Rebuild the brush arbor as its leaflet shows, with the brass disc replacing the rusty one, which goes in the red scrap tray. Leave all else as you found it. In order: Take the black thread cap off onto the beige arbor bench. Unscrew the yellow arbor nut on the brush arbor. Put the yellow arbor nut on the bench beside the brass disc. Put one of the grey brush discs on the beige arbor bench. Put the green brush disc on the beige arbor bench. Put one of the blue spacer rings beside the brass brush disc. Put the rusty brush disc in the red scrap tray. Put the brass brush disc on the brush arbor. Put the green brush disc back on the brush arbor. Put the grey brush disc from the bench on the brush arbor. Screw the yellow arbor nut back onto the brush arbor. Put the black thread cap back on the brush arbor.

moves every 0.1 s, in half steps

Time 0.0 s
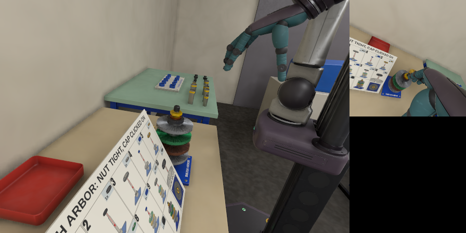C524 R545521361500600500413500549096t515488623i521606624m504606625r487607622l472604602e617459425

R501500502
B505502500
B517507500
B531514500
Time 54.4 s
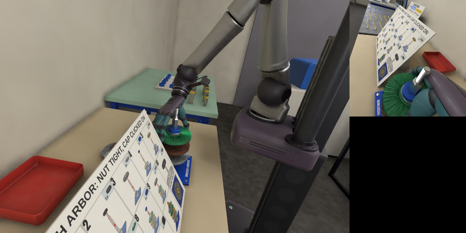C524 R509588398523594476430499429096t515487621i521617616m504618618r487614617l471610597e559470406

R502466501
R502448501e546478510
R502426501e563472515
R502410501e578468523
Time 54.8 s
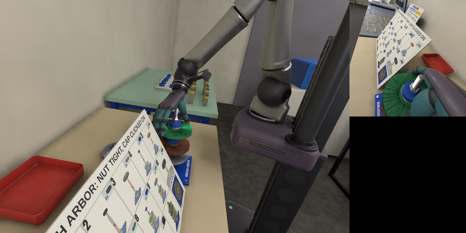C524 R509581398523594476430499429096t515487621i521617616m504618618r487614618l471610597e565467408

R502400501
R502398501
R502398501
R502400501
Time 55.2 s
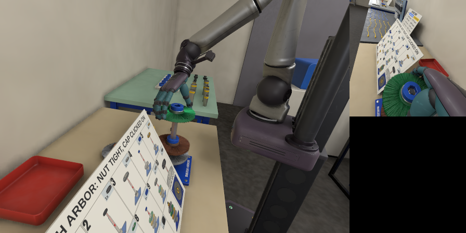C524 R509566398523594476430499429096t515487621i521617617m504618618r487614618l471610597e578462414

R499404502
R484418511500504500500t499525504
R463436523500508500500
R434470540500512500500
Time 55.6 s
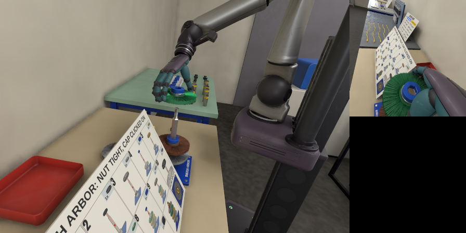C524 R507552399523594476428499430096t515487621i521617617m504617618r487613618l471610597e586460419

R409502553500512500500e404524449
R393534562500514500500
R386554566500516500500
R388566568498518501500
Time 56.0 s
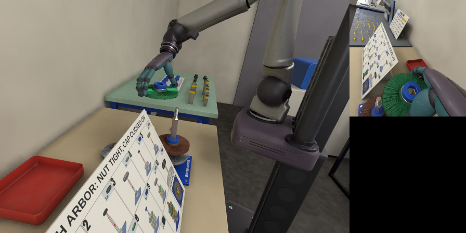C524 R491555408521594474424500436096t515487621i521617617m504617618r487613618l471610597e569464411

R390572567499518502500e362566482
R394578564499518502500
R394582564501516502500
R397586561501516502500
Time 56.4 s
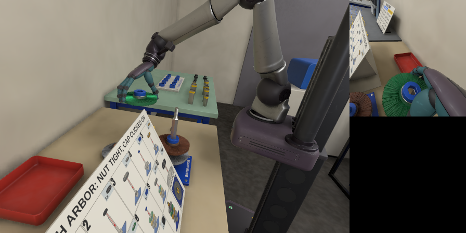C524 R473567418519594472418499443096t515487621i521617617m504617618r487613618l471610597e548475409

R399588560501518502500e390586523
R401590560501518502500e400590527
R400592558501518502500e405594532
R402594557501518502500e413598538
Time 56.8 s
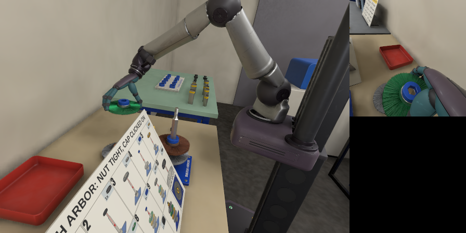C524 R457582428516594470413499451096t515487621i521617617m504617618r487613618l471610597e531489414

R404596557501518502500e420602542
R408600556501518502500e427606544
R411602553501518502500e434610546
R418606547501518502500e442610546
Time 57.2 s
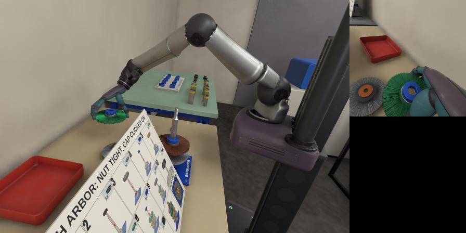C524 R441598436514594469409500459096t515487621i521617617m504617618r487613618l471610597e519506420

R429606541501516502500e453608545
R450598527499514502500e464592535
R471586517
R488566508
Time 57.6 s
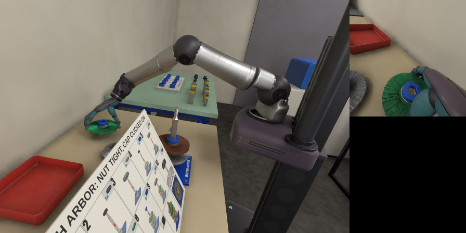C524 R432614442511594468406500466096t515487621i521617617m504617618r487613618l471610597e512521427

R497546503
R500526500501502502500
hold
hold
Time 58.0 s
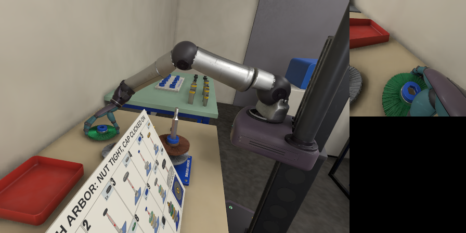C524 R431620442510594468406498467096t515487621i522617617m504617618r488614617l471610597e511525428

hold
hold
R502496501500500500500
hold
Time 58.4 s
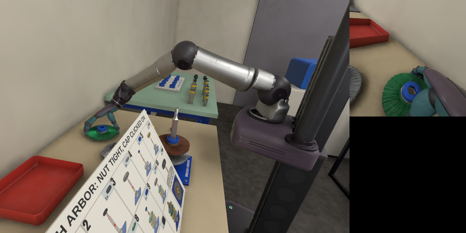C524 R431620442509594468406498467096t515487621i522617617m504617618r488614617l471610597e511525428

hold
hold
R502496501500500500500
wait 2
Rt500524505i498487505
R502498499t500517504i499491504m500494502r500496501
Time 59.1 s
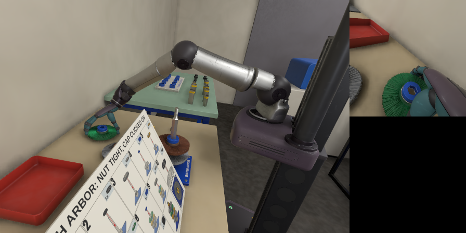C524 R431620442509594468406498467096t515486621i522617617m504617618r488613617l471610597e511525428

R502500499t500505501i500498501m500498500r500499500
R502500499501500498500t500499499i500501499m500501499r500501499l500501499
Rt500497498i500504497m500504497r500504498l500503497
R502496499t500495497i500506495m500506495r500506496l500506495
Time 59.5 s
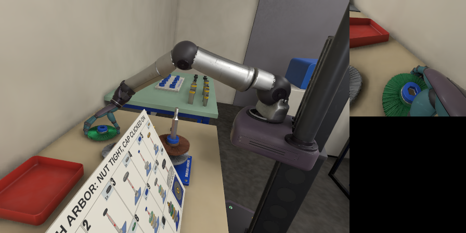C524 R431620442509594468406498467096t515483619i522620615m504620616r487616616l471612596e511525428

R502480501t504484489i500510491m500511491r500511492l499512490
R502458501t500484489i500507495m500507495r500510493l499509492
R502428501t499489493i499503498r500508494l499506494
R508406498t500495496
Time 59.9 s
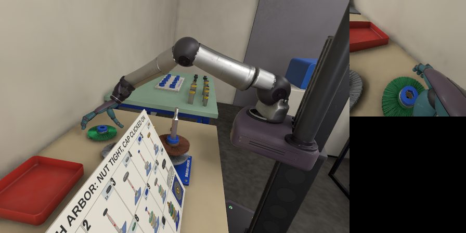C524 R431614442510594468406499467096t514467610i521627609m504628610r487627608l471621588e512522427

R522392490498498499500t500499498r500502498e524432476
R540388480497496497500
R561392466495494497500t500499499
R576396459495494497500i500501500
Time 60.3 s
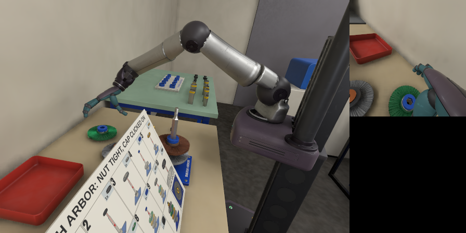C524 R437597439511594467406499465096t515466608i521627609m504628610r487628607l470622587e517509423

R588402452495494497500e559402458
R594406450495492497500e564406456
R597412447494492495500
R599414446494492495500
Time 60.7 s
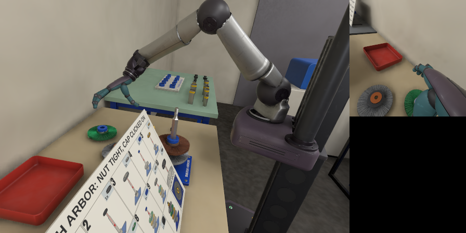C524 R451582430513593465407499462096t515466608i521628609m504628610r487628606l470622587e527493416

R601418446494494495500
R603418445495494497500e592418472
R604422443495492497500e597424474
R606424442494492495500e602428479
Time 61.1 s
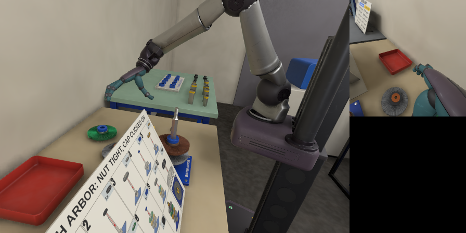C524 R467569421516592463409499459096t515466608i521628609m504628610r487628606l470622587e542479411

R606426442494492495500e609432487
R606428442494492495500e616434498
R608432442495492497500e623438506
R609436439495492497500
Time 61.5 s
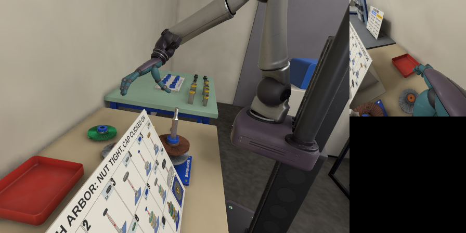C524 R483558412519590461410500456096t515466608i521628609m504628610r487628606l470622587e560468410

R609442439495494497500
R608450442494494495500
R600464448495494497500
R585480455495494497500
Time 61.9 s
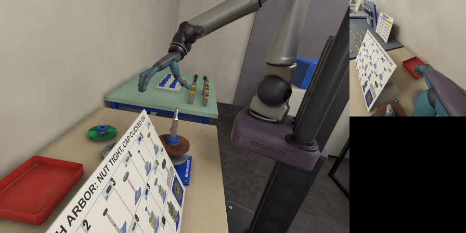C524 R500551403521589460412500453096t515466608i521628609m504628610r487628606l470622587e581461416

R563498467
R541512478
R524514489499498498500
hold
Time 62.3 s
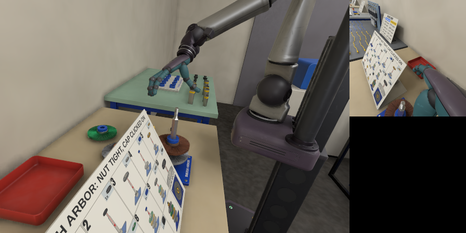C524 R506552399523588459412500452096t515466608i521628609m504628610r487628606l470622587e589459421

hold
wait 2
Rt500500501i500498501m500498501
Rt500505505i498493506m500482504r500489505l500499501
Rt502511510i496486511m500440498r500450508l501477516
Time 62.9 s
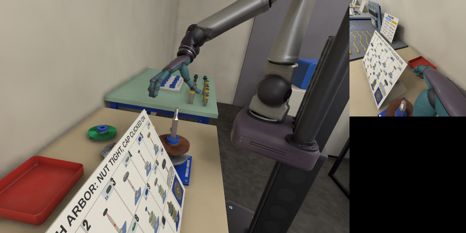C524 R507552399523588459413500452096t515468611i520624613m504617613r487622610l470621589e589459421

Rt501517512i495481512m502426477r501420483l505437513
Rt500517510i496484509m503440463r502428459l508421483
Rm503472469r501461455l507443457
Rr501490476
